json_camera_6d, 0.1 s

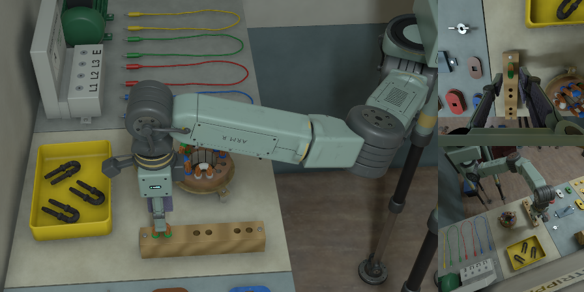R -104 119 1104, 0 70 72, -7 -72 70, 32. Base. Camera 977, 1 -70 -71
{"arm": {"position": [-0.104, 0.119, 1.104], "rotation": [-0.998, 0.047, -0.049, -0.068, -0.715, 0.696], "gripper": 0.032}, "base": [0.000, 0.000, 0.000]}

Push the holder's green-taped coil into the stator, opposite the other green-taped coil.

{"arm": {"position": [-0.104, 0.138, 1.124], "rotation": [-0.998, 0.042, -0.052, -0.067, -0.712, 0.699], "gripper": 0.032}, "base": [0.000, 0.000, 0.000]}
